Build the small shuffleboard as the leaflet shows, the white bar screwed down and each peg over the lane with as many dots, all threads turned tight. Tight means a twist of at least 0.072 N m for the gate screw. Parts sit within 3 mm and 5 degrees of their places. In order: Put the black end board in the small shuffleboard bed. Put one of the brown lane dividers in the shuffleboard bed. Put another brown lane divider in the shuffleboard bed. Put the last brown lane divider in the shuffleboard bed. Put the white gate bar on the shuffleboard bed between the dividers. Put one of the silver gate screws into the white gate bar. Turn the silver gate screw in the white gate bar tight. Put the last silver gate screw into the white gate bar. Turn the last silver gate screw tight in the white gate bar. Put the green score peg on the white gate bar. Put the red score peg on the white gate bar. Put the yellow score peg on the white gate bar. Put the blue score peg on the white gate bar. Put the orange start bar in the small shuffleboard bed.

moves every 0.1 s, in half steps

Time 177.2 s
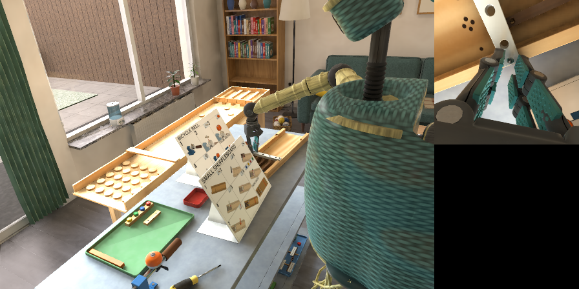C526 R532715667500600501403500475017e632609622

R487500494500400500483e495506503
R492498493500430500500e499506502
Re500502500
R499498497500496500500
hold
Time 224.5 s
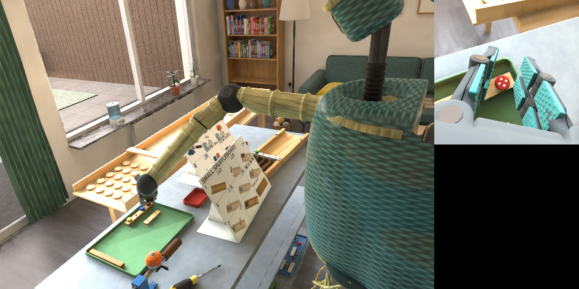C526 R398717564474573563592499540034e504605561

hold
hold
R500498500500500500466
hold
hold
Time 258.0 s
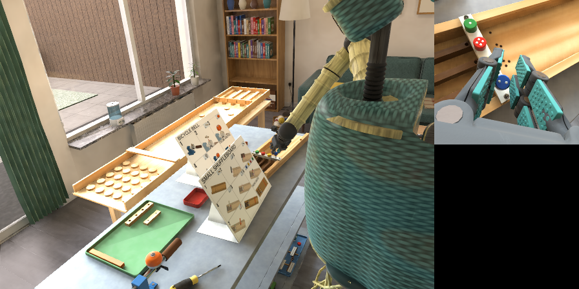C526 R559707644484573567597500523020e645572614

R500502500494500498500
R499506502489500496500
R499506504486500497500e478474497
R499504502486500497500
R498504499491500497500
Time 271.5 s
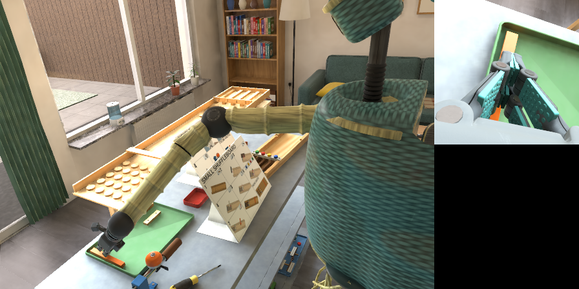C526 R371719486445577533550499586000e489613524

R501506503
R503504503
R506504508
R506506513
R508506515
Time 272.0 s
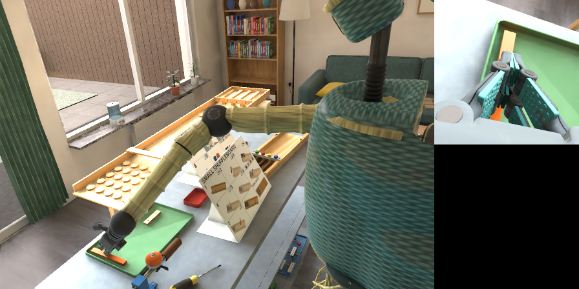C526 R372720488445577533550499586000e489613526

R508506513
R508506513
R509504511
R504496508
R501488503501500498532
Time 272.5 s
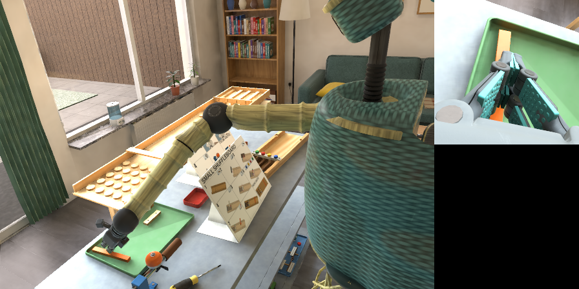C526 R374719491445577533550499586000e490611529

R503484497
R506486494
R506492494
R506500496
R504502495
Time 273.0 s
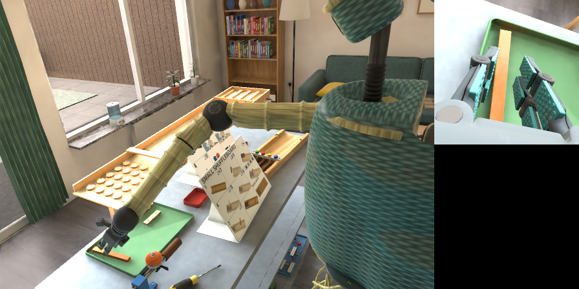C526 R375717489446577533550499586032e490609529

hold
hold
hold
R500500500500498500500
R500498500500494500500
R503498499500486500500
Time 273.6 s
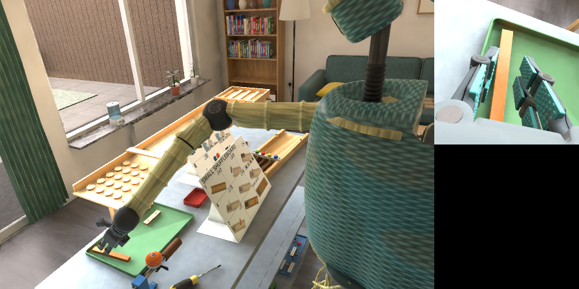C526 R375717489445577531547499588032e490609530

R503498499499482502500
R503498499499486502500
R503498499498490499500
hold
hold
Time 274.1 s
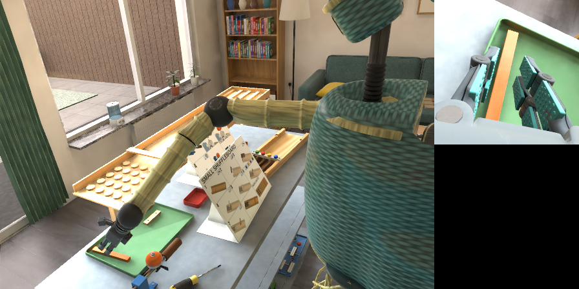C526 R375716489441577525538500592032e492607534

R500500500
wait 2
R500504500
R500508500502500501500
R500508500
R500508500
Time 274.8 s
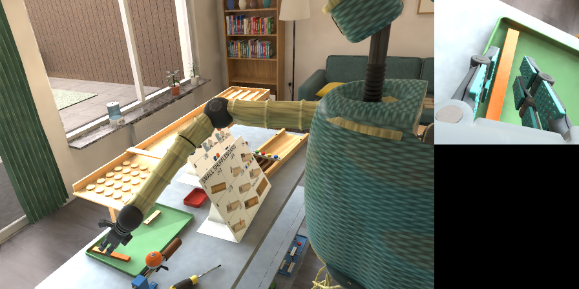C526 R375718489441577525538499592032e491608533

R500508500
R501510498
R501510498
R502510501
R502510501
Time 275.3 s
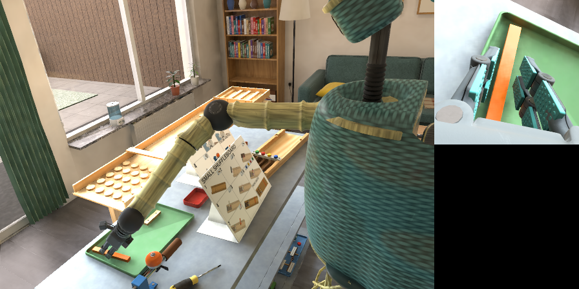C526 R375721489441577525538499592032e491610532

R500510500
hold
R500502500
R500500500500500500468
hold
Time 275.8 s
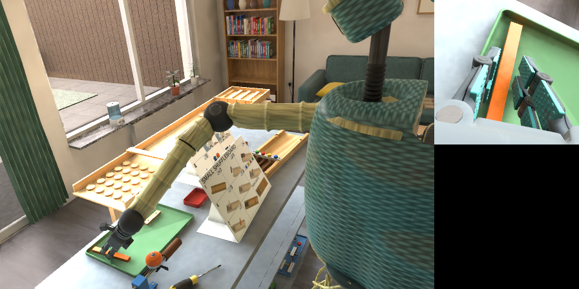C526 R375722489441577525538499592021e491611532

hold
hold
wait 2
R500496500
R500490500
R502474501
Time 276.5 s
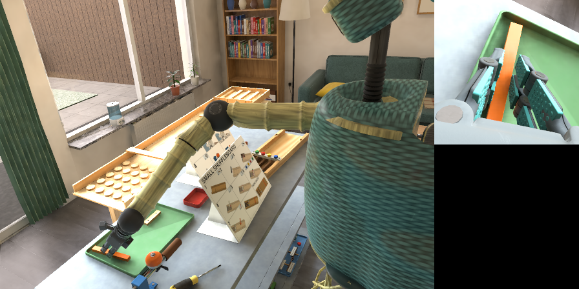C526 R375721489441577525538499592019e491610532

R505458504
R518442521
R537434542
R558434566499498497500
R574440582
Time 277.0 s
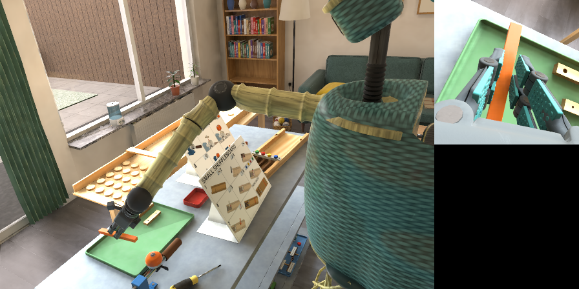C526 R385704500441577525538499593019e497596545

R581446591499498497500e559422594
R586452594499498496500
R588456595
R588456595499500496500
R589456593497500495500
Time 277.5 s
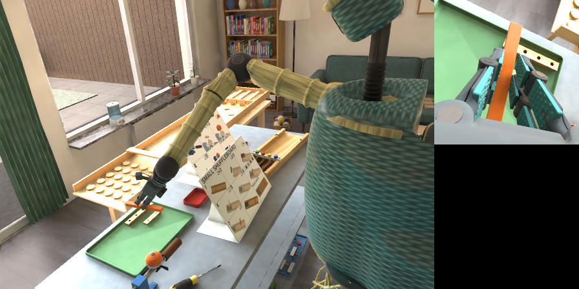C526 R409691525442578523536499593019e516577570

R591456594
R591456594499498496500
R589456593
R587456592499500496500
R589458593
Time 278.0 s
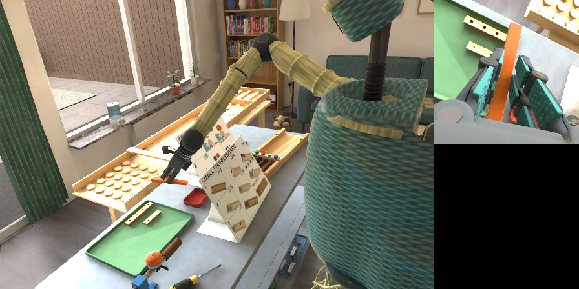C526 R431680548444580522535499594019e543563591

R586458594497500495500
R585460598
R581462603499502496500
R579466604
R574470607499502497500e609474526
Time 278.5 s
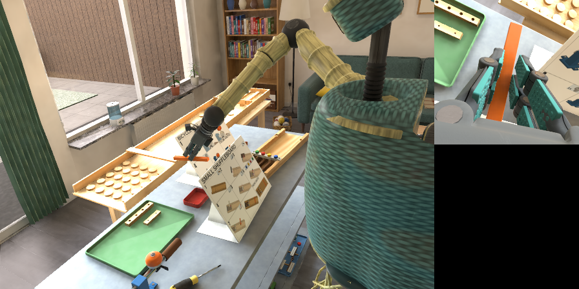C526 R453669576446581521535499594019e575555604

R573472611499504497500e607478521
R567476613
R564480616501504498500
R564484618
R564486618500504500500
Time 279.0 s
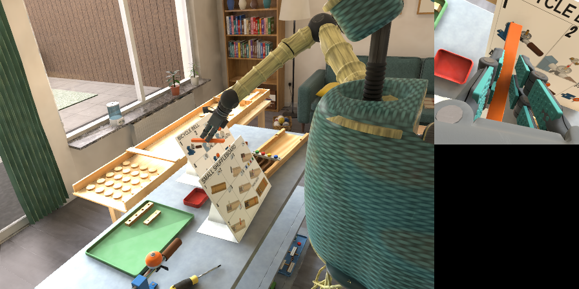C526 R474663611447582522538500592019e603552609

R564488616502504501500
R565492615503504503500
R567494613503502503500
R571496610503500503500
R573496609503500505500e592546510
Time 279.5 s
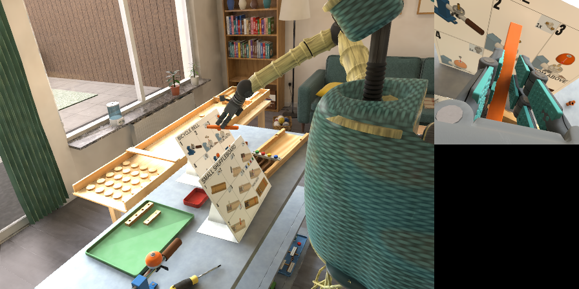C526 R493661643445580524539499592019e628558612

R576500606503500505500
R580506603504498506500
R576510599504498508500
R570518587504498508500
R559528570503498505500
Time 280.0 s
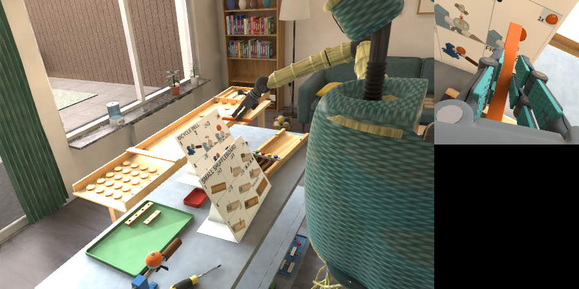C526 R514665670439576525538500593019e652576614

R538534544503498503500
R516534520
R505522504
R497508495
R496500492
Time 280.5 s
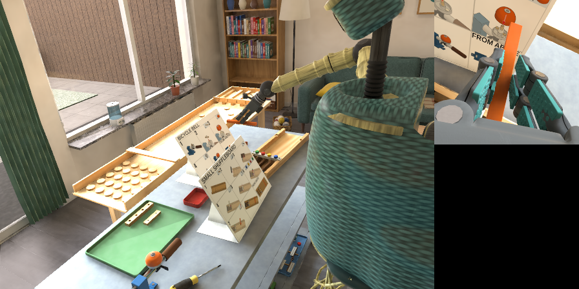C526 R518671675438575525537499593019e655581614

hold
hold
hold
hold
R498500493
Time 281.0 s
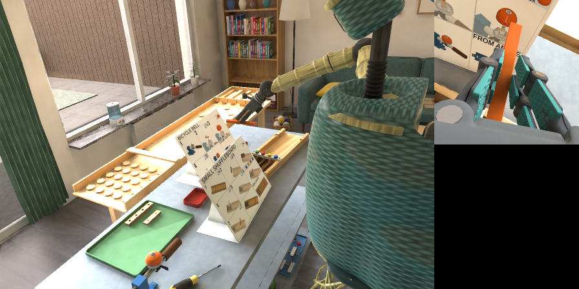C526 R518671675439575525537499593019e654581614

R498500493
R499502496
hold
hold
hold
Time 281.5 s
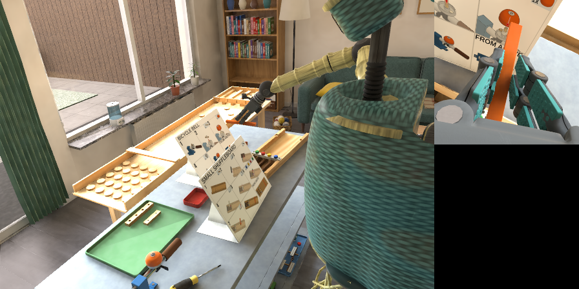C526 R517671674439575525537499593019e654581614

B500500498
B500500489
B500500473
R504494495 B500500457
R508494496 B500500445
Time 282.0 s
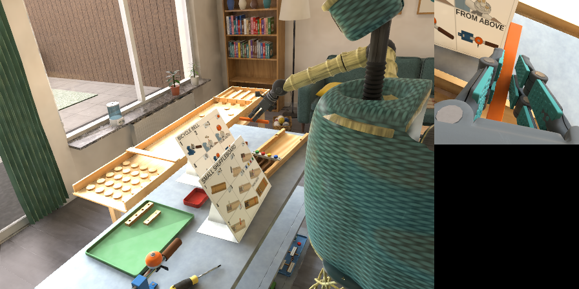C526 R542671681442575531546499589019e668582609

R506498500 B500500438
B500500437
B500500443
B500500455
B500500470
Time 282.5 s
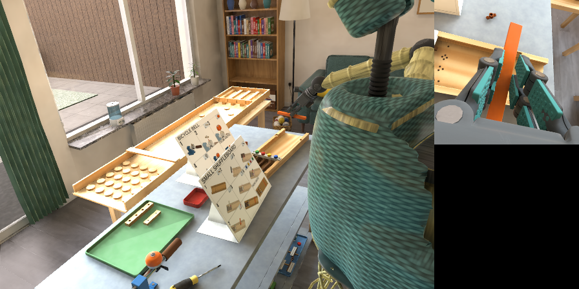C526 R594672688448574542563500578019e704582590

R489496494 B500500487
R484496492
hold
hold
R489496488
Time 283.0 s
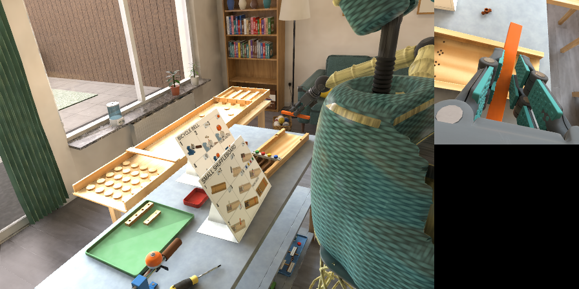C526 R596671688449575543564499577019e706579588

hold
hold
hold
hold
hold
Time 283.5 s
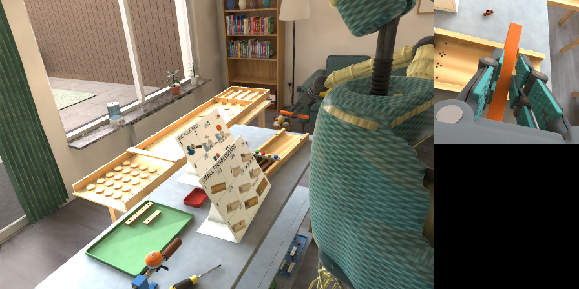C526 R594671687450575543564499577019e705579589

R503504499
R496504501 B500500498
R491506503500498500500 B500500494
R488506504 B500500490
R484504505499498502500 B500500487
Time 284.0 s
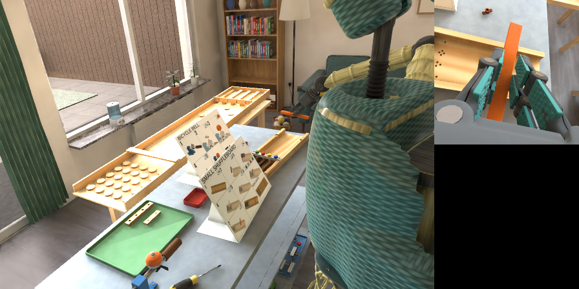C526 R596671687450575544565498576019e706580588

R474502502499496502500 B500500484
R461498497500494500500 B500500482
R447494495502494501500 B500500480
R439494492502494501500 B500500479
R435496493501494498500 B500500479
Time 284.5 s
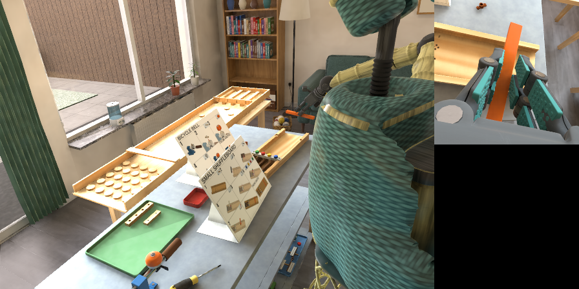C526 R603671688451574545566499575019e708576586

R432496494501492498500 B500500479
R432498496500492500500 B500500480
R435498497500494500500 B500500483
R439500499500494500500 B500500485
R447502501500494500500 B500500488
